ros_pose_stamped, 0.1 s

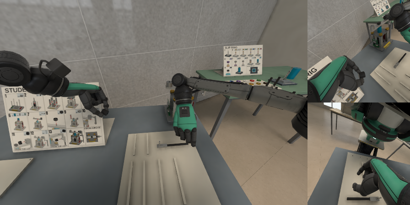R 456 -103 871, -9 -27 -96, -99 16 4, 16, tips 15 25 124, 15 68 126, 6 44 74, -10 41 66, -21 39 60. L 471 232 974, -4 -26 -97, -98 17 -1, 5, tips 15 -33 124, 16 -62 125, 7 -44 65, -10 -41 58, -22 -41 53. Base. Head 6 21. Camera 202 10 1210, 82 10 -57, 10 -99 -3
right_pose: {position: {x: 0.4562, y: -0.1032, z: 0.8707}, orientation: {x: 0.645, y: -0.750, z: 0.075, w: 0.122}}
right_gripper: {position: 0.0159}
right_thumb: {thumb_x: 0.0149, thumb_y: 0.0252, thumb_z: 0.1241}
right_index: {index_x: 0.0154, index_y: 0.0684, index_z: 0.1256}
right_middle: {middle_x: 0.0064, middle_y: 0.0437, middle_z: 0.0738}
right_ring: {ring_x: -0.0097, ring_y: 0.0406, ring_z: 0.0657}
right_little: {little_x: -0.0210, little_y: 0.0393, little_z: 0.0597}
left_pose: {position: {x: 0.4706, y: 0.2319, z: 0.9735}, orientation: {x: 0.637, y: -0.760, z: 0.088, w: 0.098}}
left_gripper: {position: 0.0052}
left_thumb: {thumb_x: 0.0152, thumb_y: -0.0331, thumb_z: 0.1242}
left_index: {index_x: 0.0155, index_y: -0.0623, index_z: 0.1251}
left_middle: {middle_x: 0.0065, middle_y: -0.0443, middle_z: 0.0653}
left_ring: {ring_x: -0.0096, ring_y: -0.0414, ring_z: 0.0585}
left_little: {little_x: -0.0218, little_y: -0.0413, little_z: 0.0527}
base: {forward: 0.0000, left: 0.0000, turn_left: 0.000}
head: {pan: 0.107, tilt: 0.362}

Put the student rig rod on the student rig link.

right_pose: {position: {x: 0.4547, y: -0.0954, z: 0.8653}, orientation: {x: 0.689, y: -0.712, z: 0.092, w: 0.104}}
right_gripper: {position: 0.0157}
right_thumb: {thumb_x: 0.0149, thumb_y: 0.0253, thumb_z: 0.1241}
right_index: {index_x: 0.0155, index_y: 0.0683, index_z: 0.1254}
right_middle: {middle_x: 0.0064, middle_y: 0.0435, middle_z: 0.0735}
right_ring: {ring_x: -0.0098, ring_y: 0.0407, ring_z: 0.0659}
right_little: {little_x: -0.0207, little_y: 0.0393, little_z: 0.0597}
left_pose: {position: {x: 0.4707, y: 0.2319, z: 0.9740}, orientation: {x: 0.637, y: -0.760, z: 0.088, w: 0.097}}
left_gripper: {position: 0.0000}
left_thumb: {thumb_x: 0.0160, thumb_y: -0.0391, thumb_z: 0.1224}
left_index: {index_x: 0.0163, index_y: -0.0560, index_z: 0.1234}
left_middle: {middle_x: 0.0064, middle_y: -0.0445, middle_z: 0.0659}
left_ring: {ring_x: -0.0097, ring_y: -0.0415, ring_z: 0.0584}
left_little: {little_x: -0.0215, little_y: -0.0414, little_z: 0.0526}
